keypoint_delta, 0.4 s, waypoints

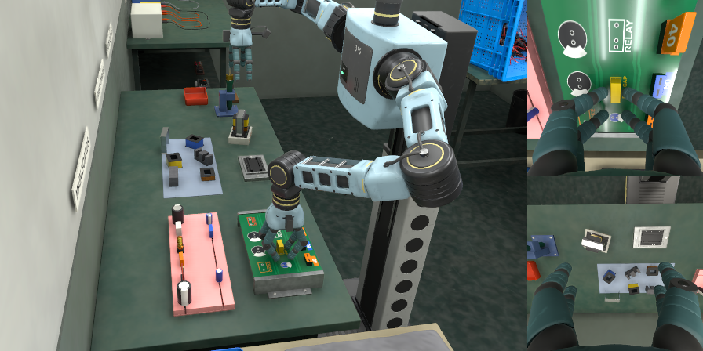R -51 549 1520, 0 100 0, 19 0 -98, 112, tips 19 -66 131, 19 66 131, -19 66 131, -19 -66 131. L 75 769 923, 0 100 0, 98 0 19, 18, tips 18 17 131, 19 -17 130, -19 -17 131, -19 17 130. Base. Camera 826, 2 52 85, 100 -4 0

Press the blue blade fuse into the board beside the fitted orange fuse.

R500500500499501500499501500 L496488501509500502498501500t500503501i500497501m500498501r500502501 B500500500
